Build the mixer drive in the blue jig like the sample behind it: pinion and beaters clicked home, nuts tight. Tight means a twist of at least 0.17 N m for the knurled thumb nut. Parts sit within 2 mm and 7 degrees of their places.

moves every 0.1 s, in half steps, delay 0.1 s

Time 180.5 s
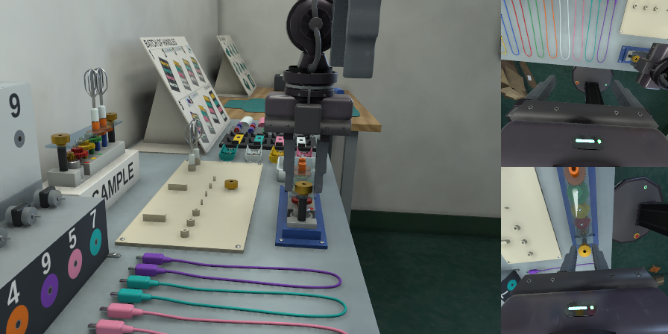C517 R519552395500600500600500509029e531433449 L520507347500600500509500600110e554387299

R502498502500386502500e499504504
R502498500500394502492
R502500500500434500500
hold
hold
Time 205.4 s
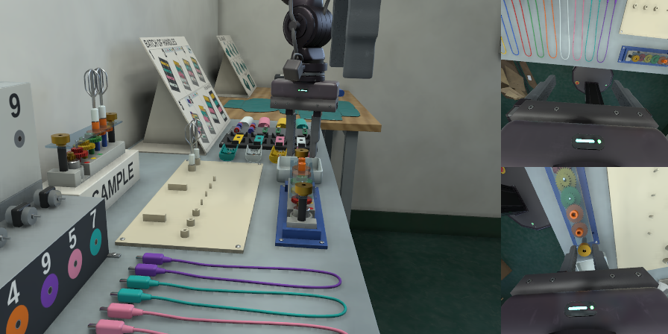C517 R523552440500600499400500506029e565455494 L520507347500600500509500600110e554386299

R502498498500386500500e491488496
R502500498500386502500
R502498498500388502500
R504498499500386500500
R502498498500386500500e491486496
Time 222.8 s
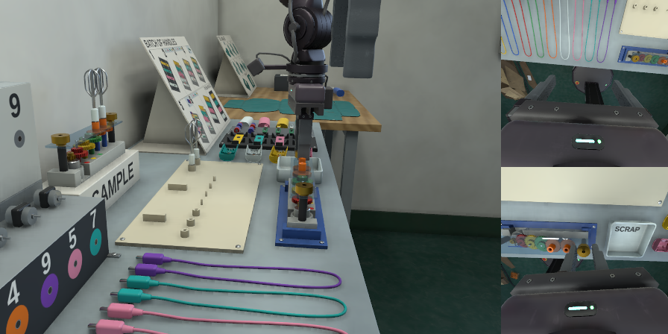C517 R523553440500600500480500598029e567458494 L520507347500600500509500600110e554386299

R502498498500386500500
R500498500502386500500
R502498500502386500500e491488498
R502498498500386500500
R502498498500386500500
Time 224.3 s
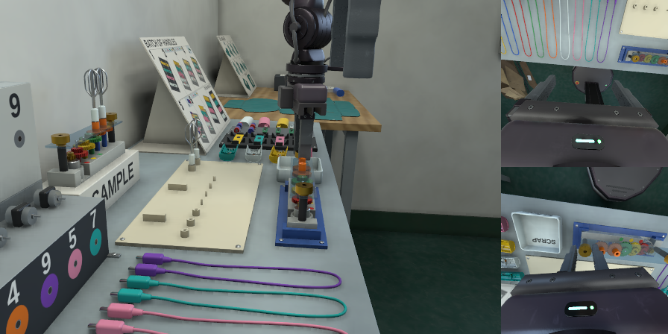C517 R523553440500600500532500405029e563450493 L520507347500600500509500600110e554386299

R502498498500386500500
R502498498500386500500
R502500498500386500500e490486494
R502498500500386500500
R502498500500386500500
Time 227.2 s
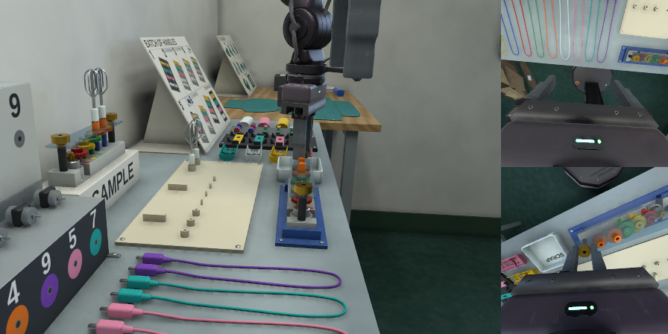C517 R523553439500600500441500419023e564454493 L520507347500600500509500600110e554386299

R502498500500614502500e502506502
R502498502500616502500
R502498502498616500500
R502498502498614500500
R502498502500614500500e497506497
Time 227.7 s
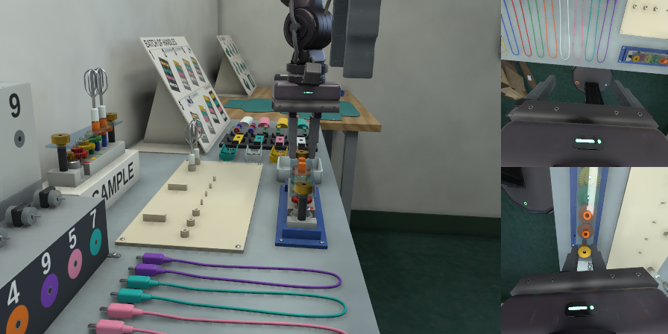C517 R523553439500600500401500516023e565457494 L520507347500600500509500600110e554386299

R502498502500612500500
R502498502500600500500
R502498502500586500500
R502498502500580500500
R502498502500580500500e498500498
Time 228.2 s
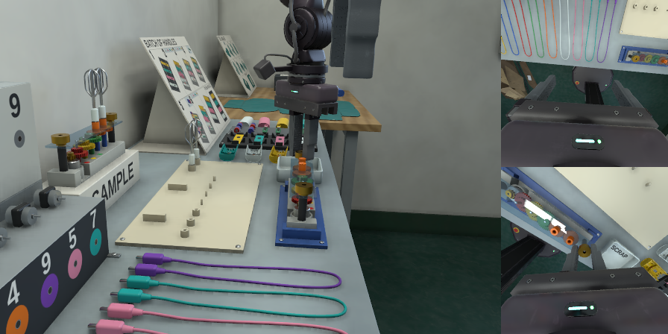C517 R523553439500600500454500589023e566459494 L520507347500600500509500600110e554386299

R502498500500580500500
R500498500500574500500
R500498500500546500500
R502500500500518500500
hold
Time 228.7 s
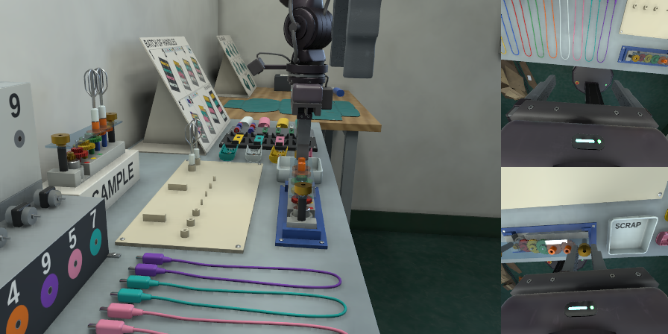C517 R523553439500600500509500600023e566459494 L520507347500600500509500600110e554386299

hold
R502500500500528500500
R502500500500550500500
R500498500500538500500
hold
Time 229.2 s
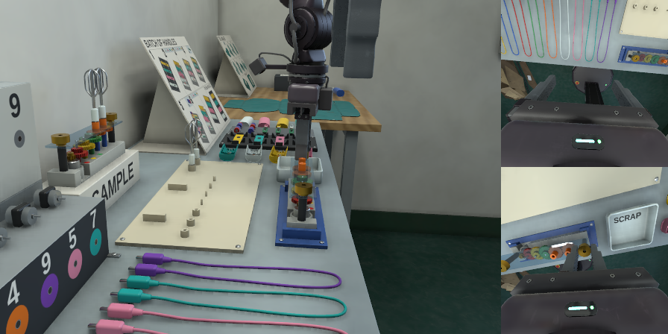C517 R523553439500600500531500595024e567460494 L520507347500600500509500600110e554386299

R502498500500504500500
hold
R502498500500502500510
R502498500500502500507
hold
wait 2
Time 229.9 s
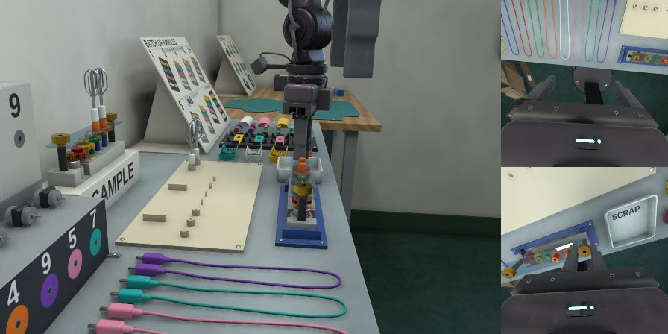C517 R523553440500600500534500594031e567460494 L520507347500600500509500600110e554386299

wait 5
R503498497
hold
hold
hold
R500482500
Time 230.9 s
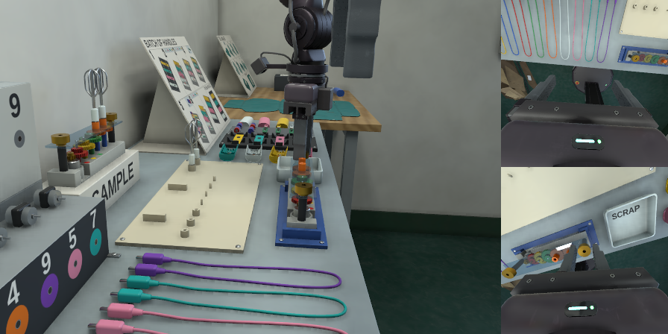C517 R523553439500600500534500594031e567460494 L520507347500600500509500600110e554386299

R495466503500496500506
R477462516500476500500e494478499
R460468532500454500500e489466498
R446476543500440502500e487470495
R437482547500434502500e482478492
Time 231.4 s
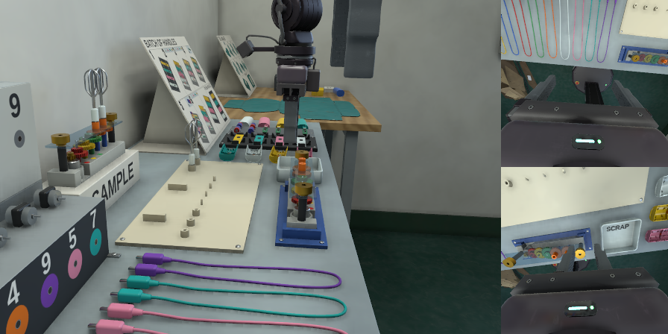C517 R515545446500600500505501600037e566454494 L520507347500600500509500600110e554386299

R435484550500432500500
R435484550502432500500
R435484550502432502500e467482483
R435484550500432502500e468472477
R435484550500432502500e463472474
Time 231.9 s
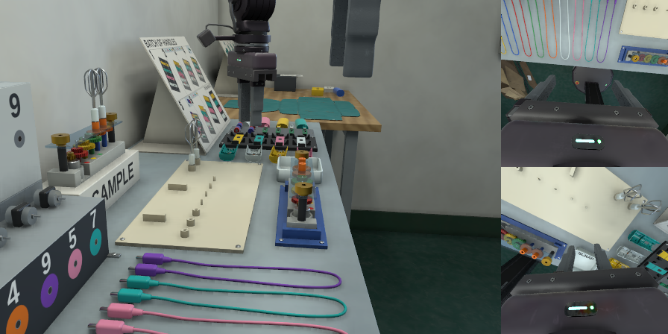C517 R496541460500600499443501582037e559448490 L520507347500600500509500600110e554386299

R436484552502432500500
R435484550500430500500
R437486549500432502500
R441490546500436502500
R446496541502442502500
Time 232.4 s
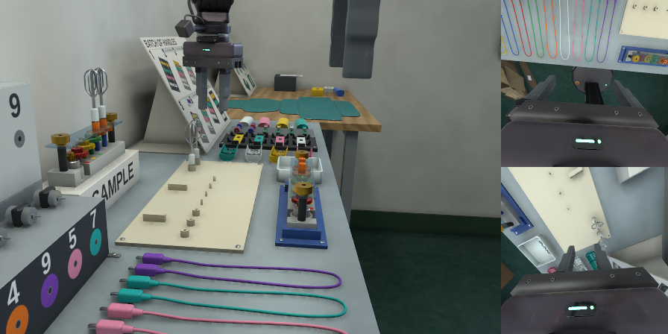C517 R478538475500600499405501532037e548444481 L520507347500600500509500600110e554386299

R462504529502458502500
R481510517500474502500
R495508505
hold
hold
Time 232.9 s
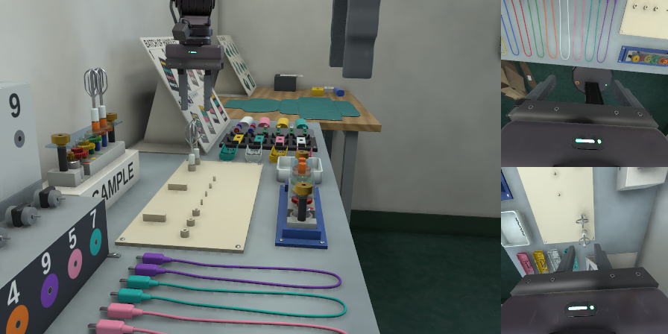C517 R472540479500600499401500510037e543446475 L520507347500600500509500600110e554386299

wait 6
R504496499
hold
hold
hold
R503516497
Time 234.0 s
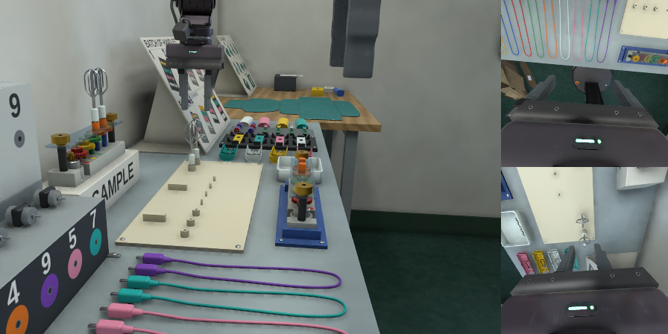C517 R472539479500600500401500510037e543446475 L520507347500600500509500600110e554386299

R503536497
R503548497
R503550497
R503540497
R504524499
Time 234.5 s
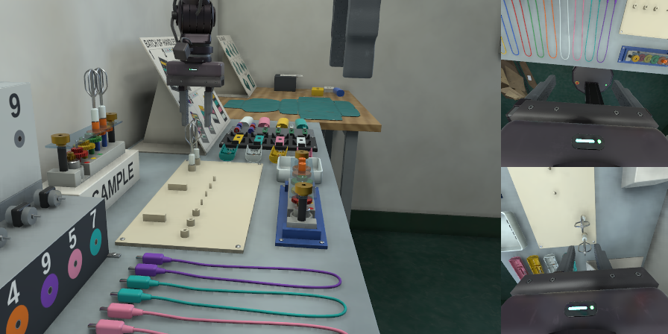C517 R472551479500600499401500510037e541453473 L520507347500600500509500600110e554386299

R503510497
hold
hold
R503496497502500500463
hold
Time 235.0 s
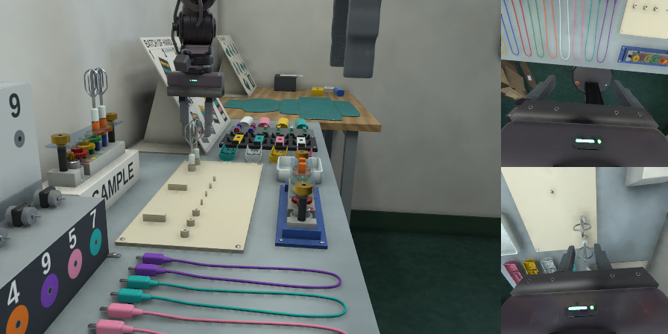C517 R472553479500600500401500510037e541454472 L520507347500600500509500600110e554386299

R503498497500500500500
R504498499
hold
hold
hold
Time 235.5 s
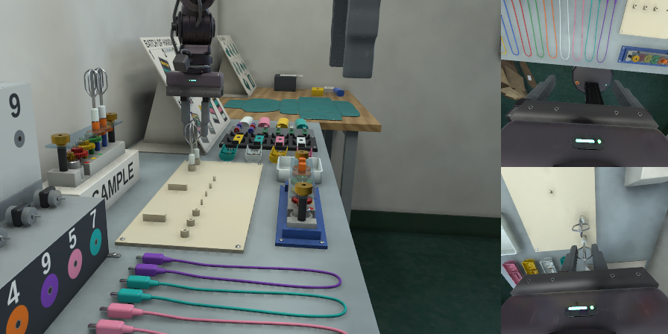C517 R472553479499600500401499510027e541454472 L520507347500600500509500600110e554386299

hold
R508476498
R509456496
R514446491
R516446482e509468514
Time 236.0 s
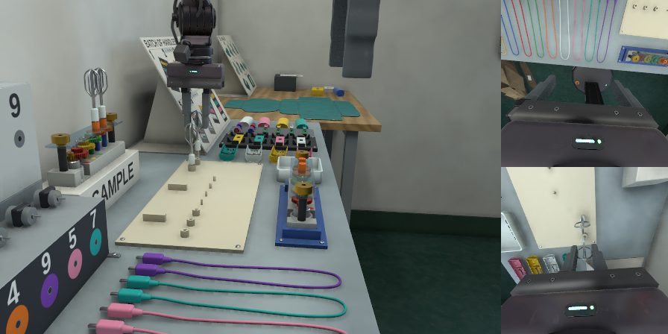C517 R473546479500600500401500510026e543449475 L520507347500600500509500600110e554386299

R526452469e517464519
R538462459e524476525
R549470446e532484532
R559478435e531490530
R565480428e528490524
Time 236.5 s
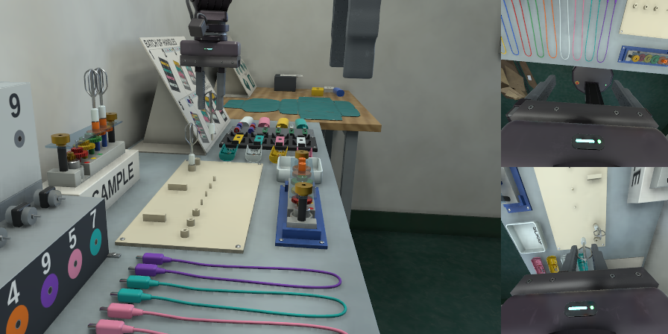C517 R484536467500600500401500510026e552442484 L520507347500600500509500600110e554386299

R568480421e522490517
R570480420e520484514
R568480421e509480504
R568480423e504486501
R570480422e502480498
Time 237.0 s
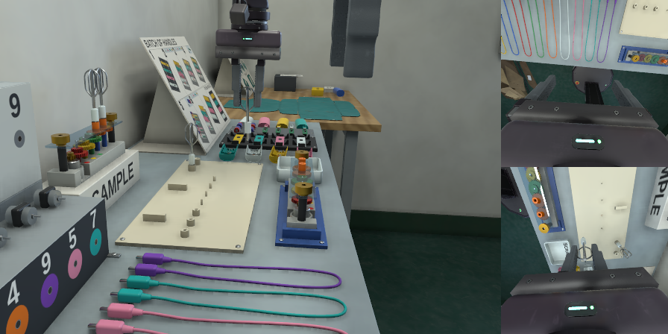C517 R502531446499600500401499510026e558438488 L520507347500600500509500600110e554386299

R570482420e493474489
R568484423e489482488
R562490430e485492487
R553496443
R534506461
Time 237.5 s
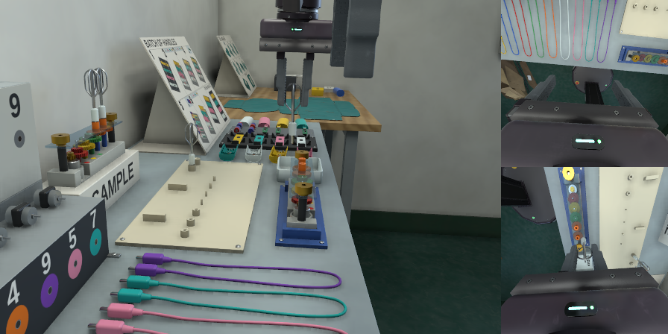C517 R520528426500600500401500510026e555434485 L520507347500600500509500600110e554386299

R519512477
R510508490
R503502497
hold
hold
hold
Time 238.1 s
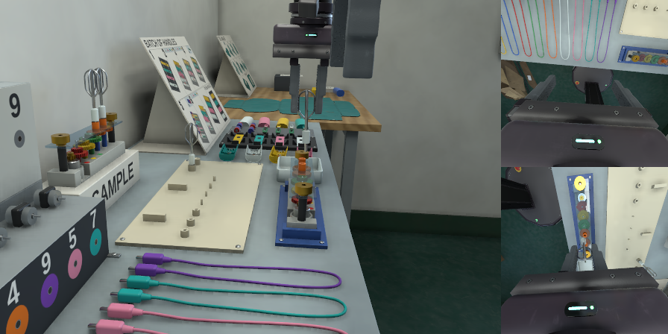C517 R522530423500600500401500510026e554435484 L520507347500600500509500600110e554386299

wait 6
R500500500
hold
hold
hold
R502510500501498504500
R502522500502498508500
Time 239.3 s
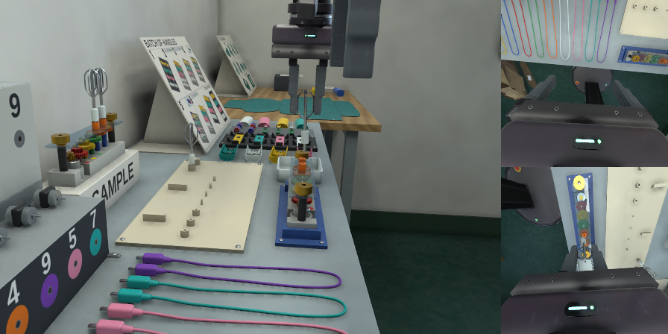C517 R521530424499600500401499510026e554435484 L520507347500600500509500600110e554386299

R502522500501500506500
R500516500501502504500
R502510500
R502508500
hold
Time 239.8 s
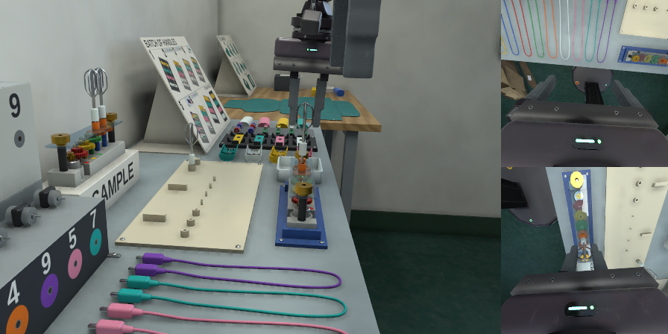C517 R521536424496600501401496510026e553438484 L520507347500600500509500600110e554386299

hold
hold
R502506500
R504512499
R504518499
R502520500
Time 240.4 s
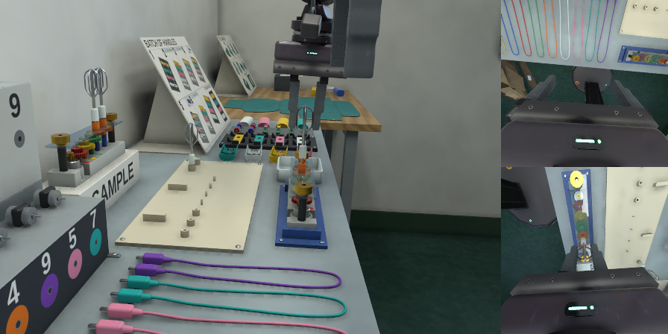C517 R522537424495600501401495510026e553439484 L520507347500600500509500600110e554386299

R502522502
R502526502
hold
hold
R502510502
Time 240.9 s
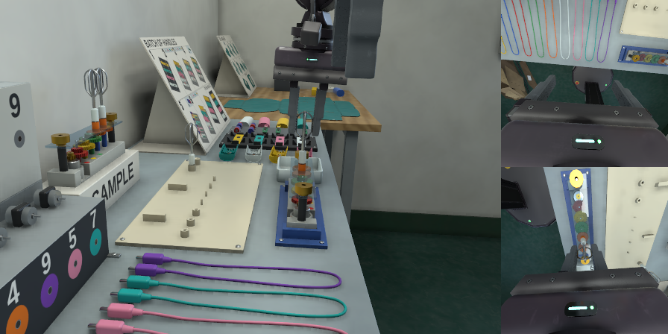C517 R521539424495600501401495510026e552439484 L520507347500600500509500600110e554386299

R504506501
R502502502
R502500502500500500510
R504498501
hold
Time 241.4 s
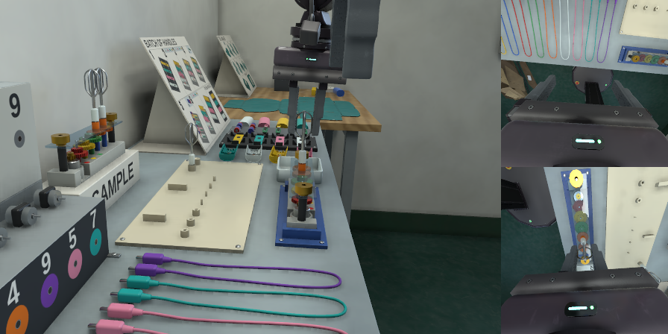C517 R521538424496600500401496510029e553440485 L520507347500600500509500600110e554386299

hold
hold
hold
R502476498
R502454500e506476499
R500438500e511466502
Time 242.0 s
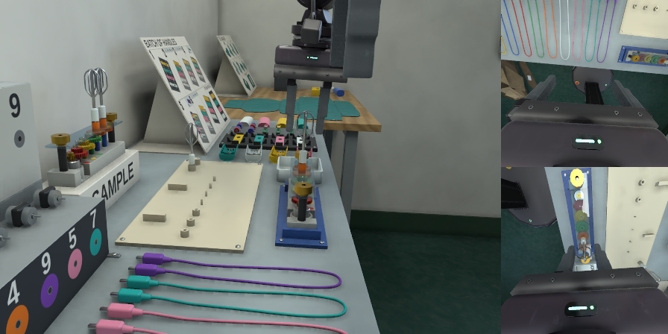C517 R521535424495600501401495510036e554437485 L520507347500600500509500600110e554386299

R495432505e515460501
R480450519e515470503
R461476534500500498500e512488506
R440492551e508498506
R426498564
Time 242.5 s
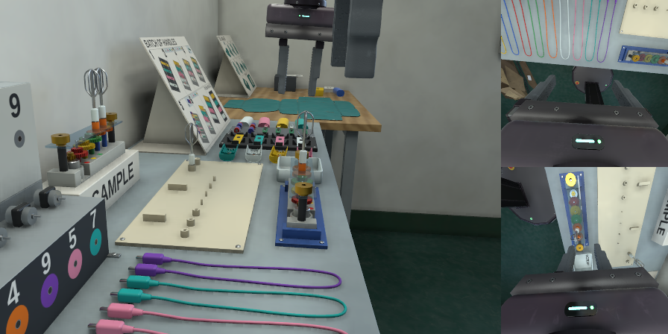C517 R515523430496600500401496510036e558431487 L520507347500600500509500600110e554386299

R421498569
R423498569500498498500
R423498567
R423498567502500500500e469498474
R421498567e464496467
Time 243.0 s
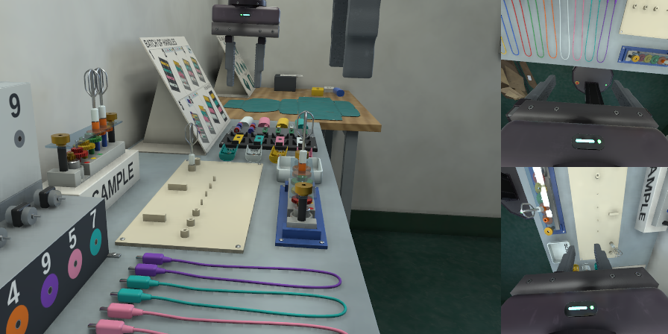C517 R493523449498600500400498509036e554431484 L520507347500600500509500600110e554386299

R421498565500500500500e459504462
R430498561e456510459
R440500553e457510456
R459512536
R476532522502500500500
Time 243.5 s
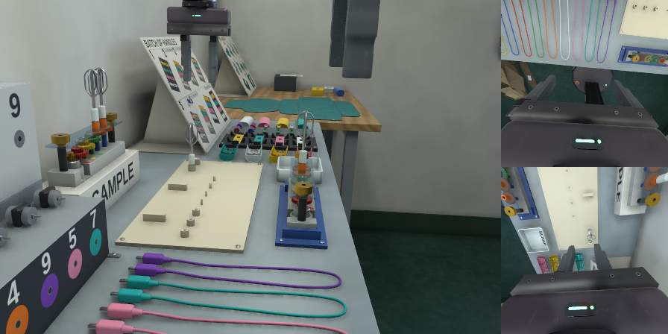C517 R473523466499600500400499509036e545433475 L520507347500600500509500600110e554386299

R490554509
R498566500
R504556499
R504536499
R504516499
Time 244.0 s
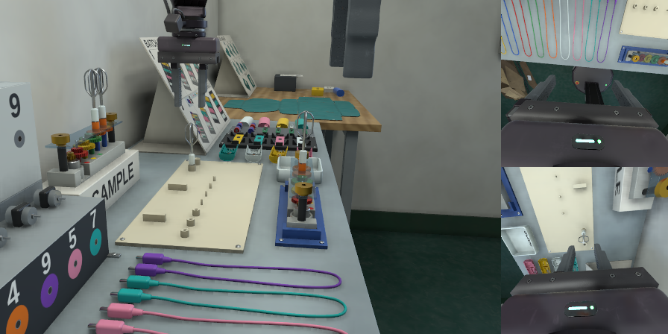C517 R470538468500600500400500509036e541441472 L520507347500600500509500600110e554386299

R503502497500500500500
hold
hold
hold
hold
hold
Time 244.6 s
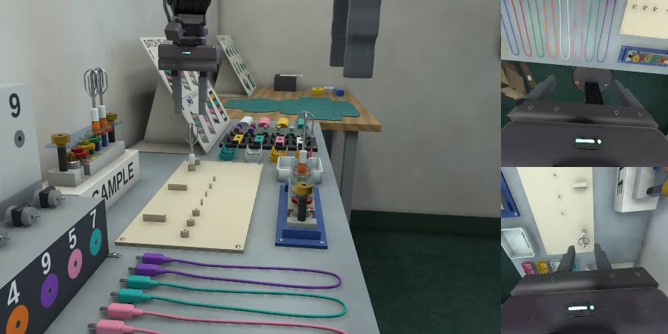C517 R470539468500600500400500509036e541442472 L520507347500600500509500600110e554386299

hold
hold
R503496497
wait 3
R503518497
R505538497
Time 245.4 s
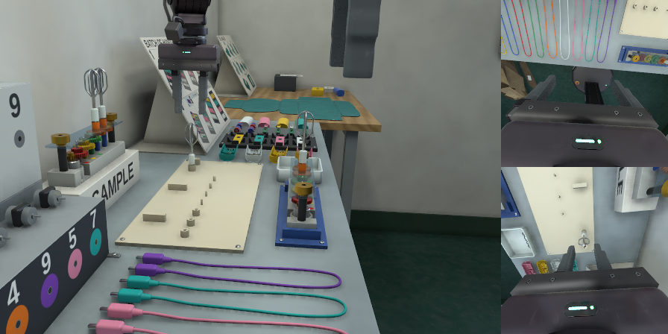C517 R470541468500600500400500509036e541442471 L520507347500600500509500600110e554386299

R505548497e490538490
R502548498e487540487
R502540498
R503526497
R504510499
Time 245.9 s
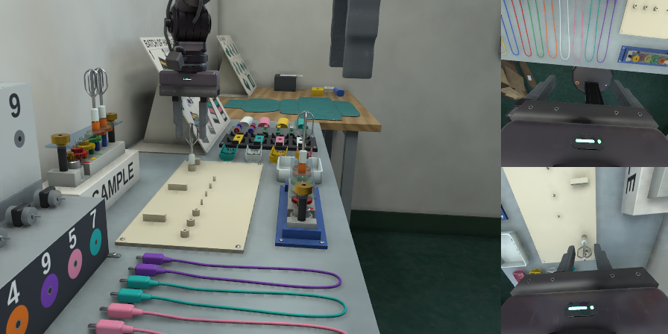C517 R471553467500600500400500509036e539450470 L520507347500600500509500600110e554386299

hold
hold
R503498497500500500464
hold
hold
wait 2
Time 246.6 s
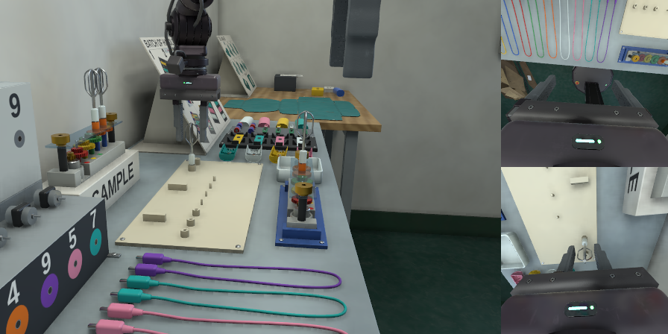C517 R471553467500600500400500509028e539450470 L520507347500600500509500600110e554386299

hold
hold
hold
R506480499
R509464496
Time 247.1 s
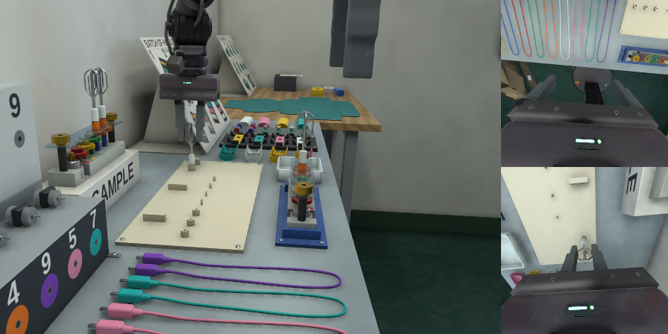C517 R470553467499600500400499509027e540450470 L520507347500600500509500600110e554386299

R526460486
R541462472
R562460457
R578460445
R585462440
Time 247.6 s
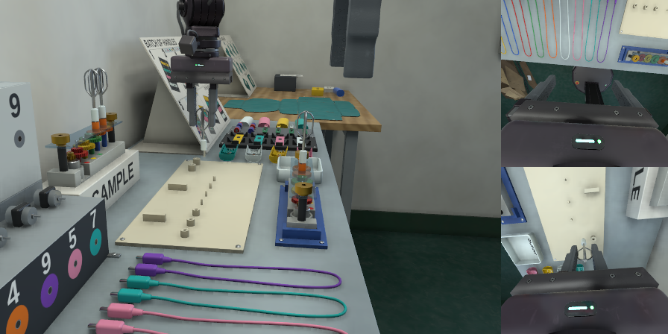C517 R481542460499600500400499509026e549442481 L520507347500600500509500600110e554386299

R586466437e536482531
R586466437e530484524
R586466437e527488520
R587468439e522492515
R585470440e516482509
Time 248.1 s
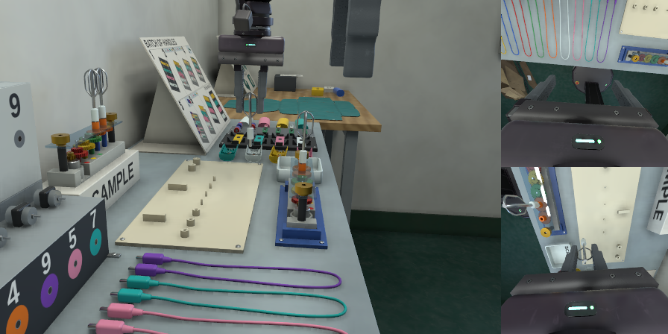C517 R505533444499600500400499509026e559438489 L520507347500600500509500600110e554386299

R577476443e509472502
R567484452e502482498
R548498466
R526508480
R512508491
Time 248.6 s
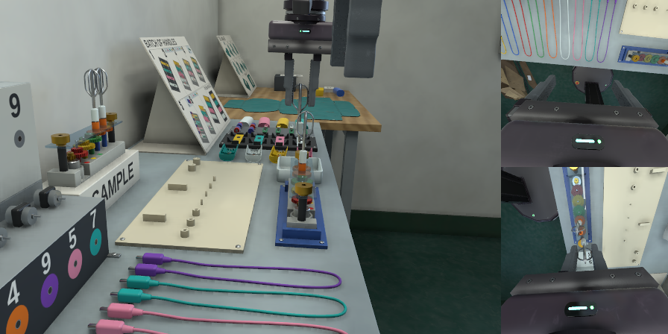C517 R522529432500600500400500509026e560435489 L520507347500600500509500600110e554386299

hold
hold
hold
hold
R502498498
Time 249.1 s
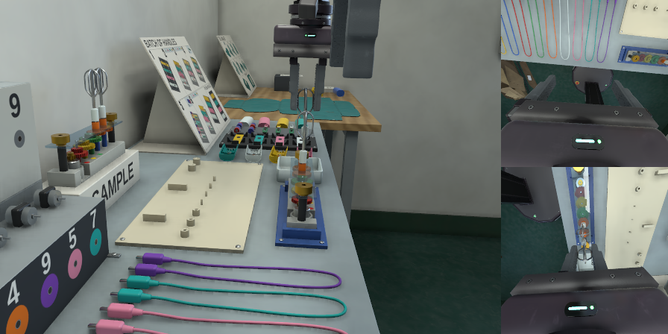C517 R523530431500600500400500509026e560435489 L520507347500600500509500600110e554386299

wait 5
R502500500
hold
hold
hold
R501510496501500504500
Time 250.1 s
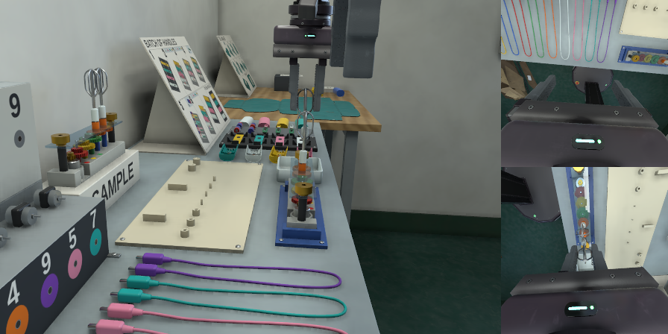C517 R522530431500600500400500509026e560435489 L520507347500600500509500600110e554386299

R501522494500500508500
R501522496
R502514500501500504500
R502510500
R502508498
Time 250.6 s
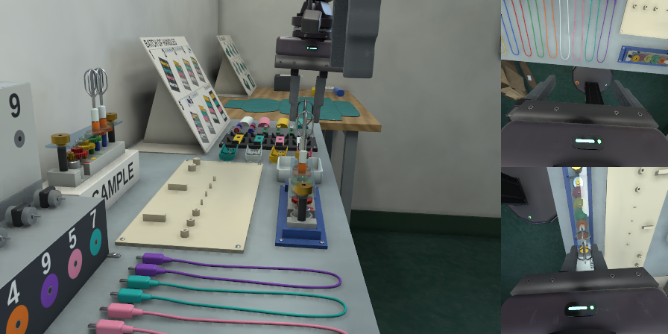C517 R522535431495600500401495509026e559438489 L520507347500600500509500600110e554386299

hold
hold
hold
R502508500
R502514500
R502516500
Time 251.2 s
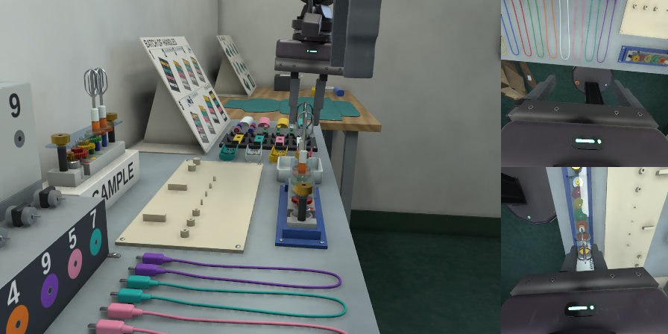C517 R522536431495600500401495509026e559439489 L520507347500600500509500600110e554386299

R502518502
R502522502
R504526501
hold
hold
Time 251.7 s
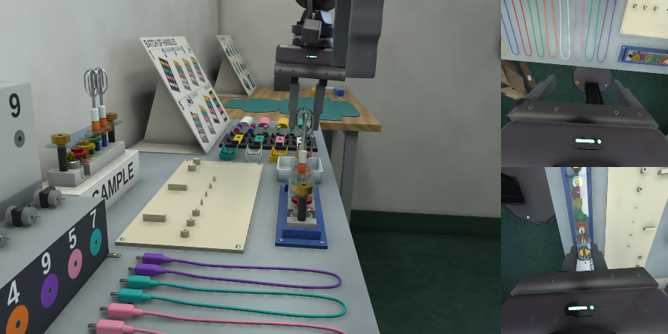C517 R522539430495600501401495509027e558440489 L520507347500600500509500600110e553386299

R502512502
R502506502
R502502502
R504500501500500500510
R504498499
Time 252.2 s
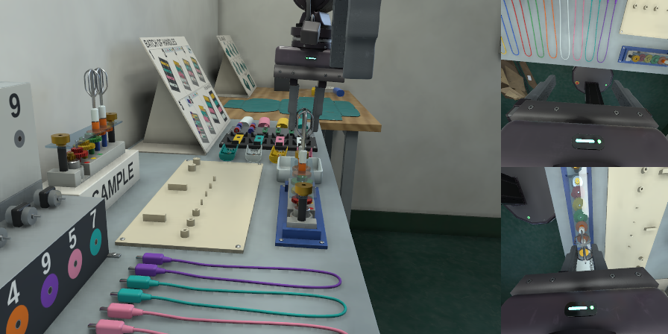C517 R522539431496600500401496509026e559440489 L520507347500600500509500600110e554386299

hold
hold
hold
hold
R502480500e502486500
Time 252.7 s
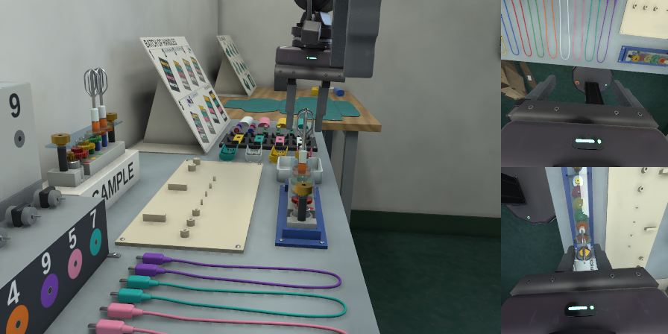C517 R522538431495600500401495509036e558440489 L520507347500600500509500600110e554386299

R502458500e506474499
R502440502e513474503
R506430507500502500534e523474509
R512434524500502498500e536466514
R518442541501500496500e546474520
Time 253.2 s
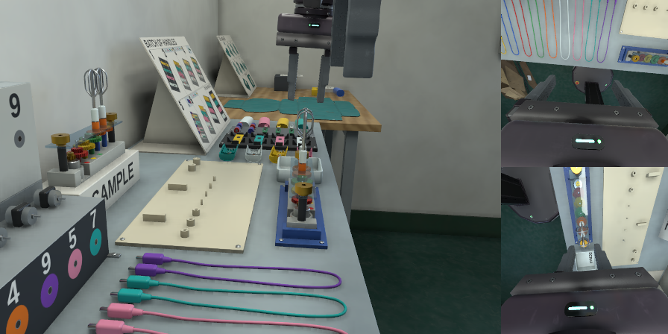C517 R523523433496600500401496510036e565432492 L520507347500600500509500600110e554386299

R522450550501500494500e552482523
R522458550e554482520
R517470537500500498500e540488513
R511480522
R506490509502500498500
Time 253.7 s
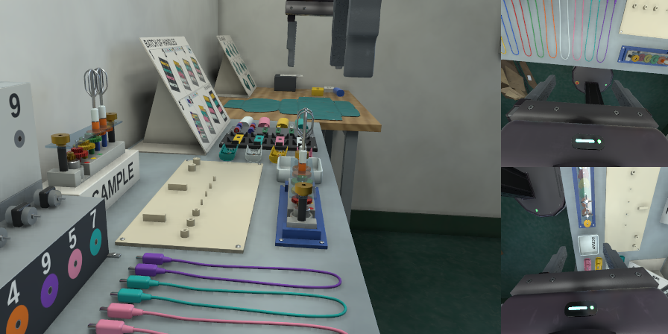C517 R528513445499600499400499510070e578429497 L520507347500600500509500600110e554386299

hold
hold
hold
hold
hold
